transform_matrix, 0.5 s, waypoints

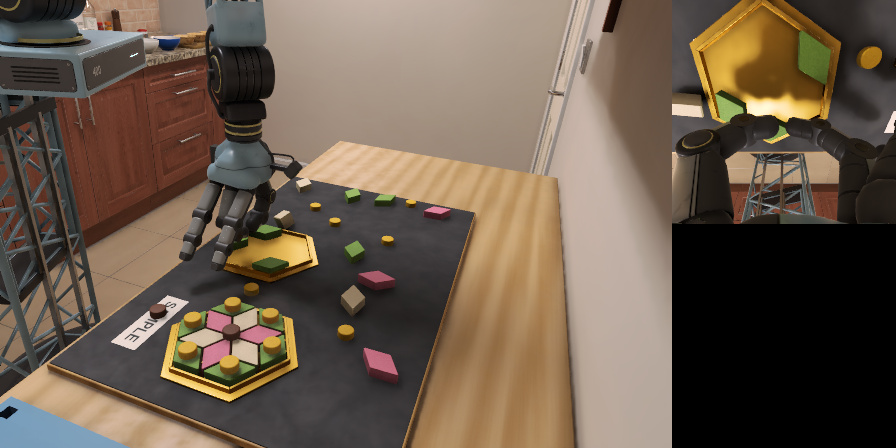R 488 -269 58, 0 0 -100, -43 -90 0, 6, tips 0 -18 158, 30 124 157, 0 12 160, -30 124 157. Camera 610 -1038 478, 4 89 -46, 100 -2 5
matrix: 0.903 -0.430 0.000 0.488 -0.430 -0.903 0.001 -0.269 0.000 -0.001 -1.000 0.058; gripper: 0.006; thumb: 0.000 -0.018 0.158; index: 0.030 0.124 0.157; middle: 0.000 0.012 0.160; ring: -0.030 0.124 0.157

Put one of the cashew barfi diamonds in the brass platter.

matrix: 0.960 -0.282 -0.003 0.494 -0.282 -0.960 -0.004 -0.257 -0.002 0.004 -1.000 0.066; gripper: 0.021; thumb: 0.000 -0.024 0.157; middle: 0.000 0.021 0.160; ring: -0.030 0.125 0.157
